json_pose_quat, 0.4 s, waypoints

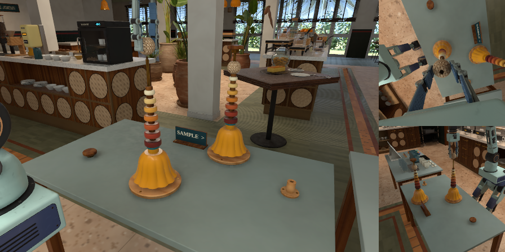R 482 -30 487, 0 4 -100, 100 -7 0, 50. Base. Camera -106 -493 524, 81 44 -38, 48 -88 0
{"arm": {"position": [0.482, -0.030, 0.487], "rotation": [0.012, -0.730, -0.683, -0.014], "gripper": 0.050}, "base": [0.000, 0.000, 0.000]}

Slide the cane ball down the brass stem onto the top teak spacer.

{"arm": {"position": [0.482, -0.030, 0.451], "gripper": 0.041}}
